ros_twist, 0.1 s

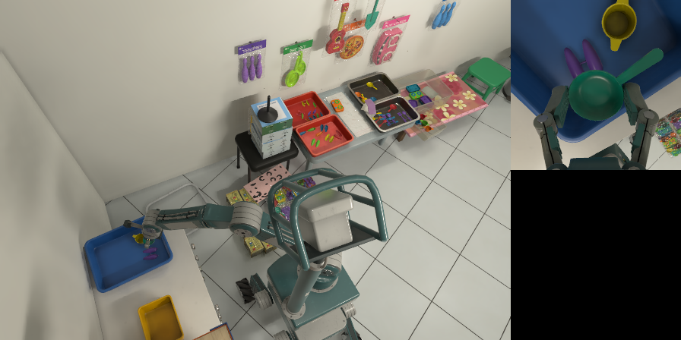R 408 574 895, 17 26 -95, 84 -54 0, 47. Base. Camera -277 461 2307, 48 -25 -84, -42 -90 2

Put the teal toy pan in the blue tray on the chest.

twist: {linear: {x: 0.000, y: 0.000, z: 0.000}, angular: {x: 0.00, y: 0.00, z: 0.00}}
gripper: {position: 0.041}
cmd_vel: {linear: {x: 0.000, y: 0.123}, angular: {z: 0.00}}
